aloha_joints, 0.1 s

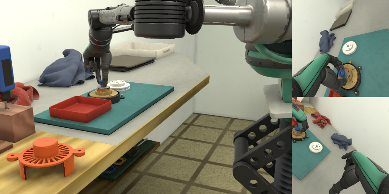R joints 50 77 -16 132 -106 91 -135, 428 -279 207, 0 0 -100, 100 0 0, 72, tips 15 -12 123, 16 105 124, 6 44 74, -10 40 67, -22 39 60. L joints 103 35 -98 91 96 -49 -4, 559 21 82, 1 2 -100, -52 85 1, 32, tips 15 -23 125, 24 -70 126, 6 -70 126, -10 -40 66, -22 -40 59. Torso joints 229. Base. Camera 170 1009 339, 24 -93 -28, -97 -24 -2
[1.802, 0.617, -1.709, 1.587, 1.674, -0.850, -0.075, 0.33, 0.015, -0.023, 0.125, 0.024, -0.070, 0.126, 0.006, -0.070, 0.126, -0.010, -0.040, 0.066, -0.022, -0.040, 0.059, 0.878, 1.352, -0.276, 2.311, -1.854, 1.585, -2.364, 0.75, 0.015, -0.012, 0.123, 0.016, 0.105, 0.124, 0.006, 0.044, 0.074, -0.010, 0.040, 0.067, -0.022, 0.039, 0.060, 0.229, 0.000, 0.000, 0.000]

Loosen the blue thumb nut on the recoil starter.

[1.666, 0.538, -1.517, 1.368, 1.914, -1.078, -0.718, 0.33, 0.015, -0.023, 0.125, 0.024, -0.070, 0.126, 0.006, -0.071, 0.126, -0.010, -0.040, 0.066, -0.021, -0.040, 0.059, 0.884, 1.350, -0.274, 2.310, -1.851, 1.590, -2.366, 0.75, 0.015, -0.012, 0.123, 0.016, 0.106, 0.124, 0.006, 0.044, 0.074, -0.010, 0.040, 0.067, -0.021, 0.039, 0.061, 0.228, 0.000, 0.000, 0.000]
